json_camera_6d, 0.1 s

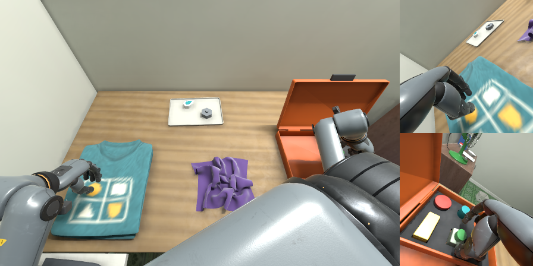R 562 77 688, 2 56 83, 99 12 -11, 33, tips 16 11 124, 26 77 125, 6 44 67, -13 42 60. L -328 154 540, 0 60 80, -13 79 -60, 14, tips 17 -31 124, 25 -62 125, 6 -62 125, -14 -63 121. Base. Camera 656, 0 -58 -81
{"right": {"position": [0.562, 0.077, 0.688], "rotation": [0.162, -0.820, 0.549, 0.987, 0.123, -0.107], "gripper": 0.033, "thumb": [0.016, 0.011, 0.124], "index": [0.026, 0.077, 0.125], "middle": [0.006, 0.044, 0.067], "ring": [-0.013, 0.042, 0.060]}, "left": {"position": [-0.328, 0.154, 0.540], "rotation": [0.992, 0.101, -0.077, -0.127, 0.792, -0.597], "gripper": 0.014, "thumb": [0.017, -0.031, 0.124], "index": [0.025, -0.062, 0.125], "middle": [0.006, -0.062, 0.125], "ring": [-0.014, -0.063, 0.121]}, "base": [0.000, 0.000, 0.000]}

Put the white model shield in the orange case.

{"right": {"position": [0.548, 0.062, 0.673], "rotation": [0.118, -0.825, 0.553, 0.993, 0.088, -0.082], "gripper": 0.040, "thumb": [0.016, 0.007, 0.124], "index": [0.027, 0.083, 0.125], "middle": [0.006, 0.044, 0.073], "ring": [-0.013, 0.041, 0.065]}, "left": {"position": [-0.328, 0.154, 0.540], "rotation": [0.992, 0.101, -0.078, -0.127, 0.792, -0.597], "gripper": 0.014, "thumb": [0.017, -0.031, 0.124], "index": [0.025, -0.062, 0.124], "middle": [0.006, -0.061, 0.124], "ring": [-0.014, -0.063, 0.121]}, "base": [0.000, 0.000, 0.000]}
